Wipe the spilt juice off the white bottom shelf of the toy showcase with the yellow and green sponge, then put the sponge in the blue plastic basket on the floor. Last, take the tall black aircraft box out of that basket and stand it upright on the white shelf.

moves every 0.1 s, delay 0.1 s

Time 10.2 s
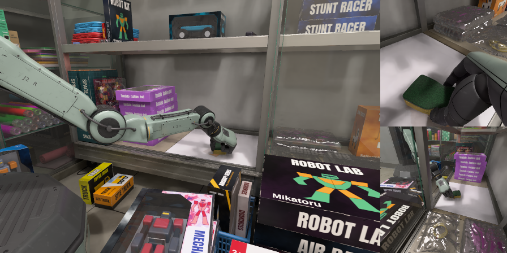C517 R536596479488584553599508511023t520525650i520583651m508552588r486549578e437543399

R518501479
R506502477
R494502476
R481502484500500500500
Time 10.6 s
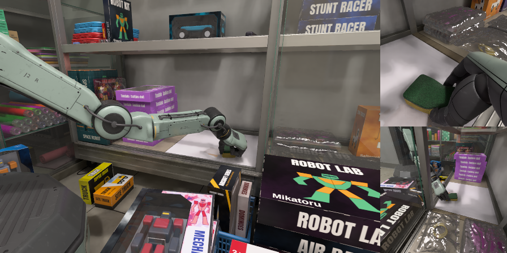C517 R542596470488584553599507510023t520526650i520584651m508552588r486549578e443539396

R471502498
R466502508
R464502513
R463502516
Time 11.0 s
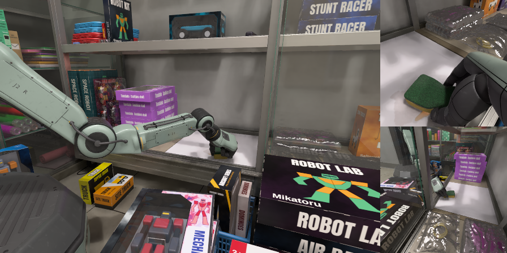C517 R530596469489584553599507510023t520526649i520584651m508552588r486549578e432550392

R463502516
R472502519
R485502523
R503501516
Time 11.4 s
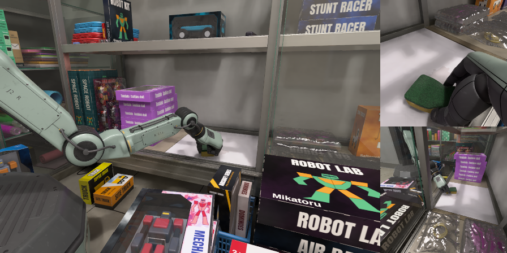C517 R518596476489584553599507510023t519526649i520584651m508552588r486549578e422557392

R521501503
R531501493
R534501488
R534501486
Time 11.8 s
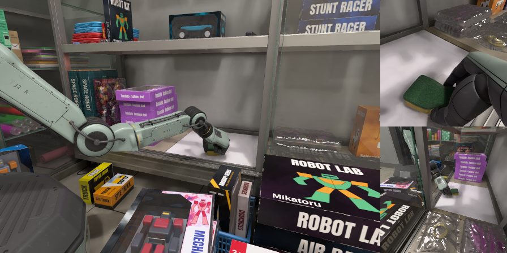C517 R527596477488584553599507511023t520526650i520583651m508552588r486549578e429551395

R534501486
R530501487
R525501490
R516501494
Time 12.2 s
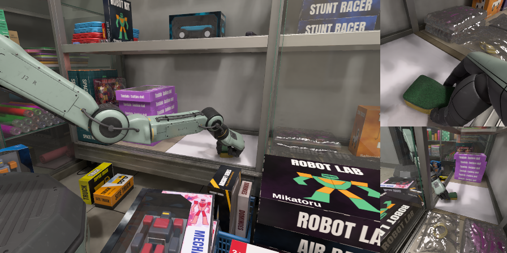C517 R541596471488584554599508511023t520526650i520583651m508552588r486549578e441541395

hold
R500501500
hold
hold
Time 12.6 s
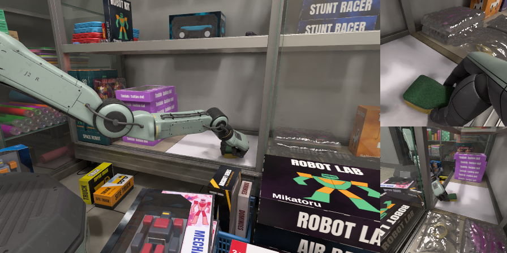C517 R544596470488584553599507511023t520526650i520583651m508552588r486549578e444537395

R500499501497499499500
R500496501494496499500
R500492501490494498500
R500488502487492497500
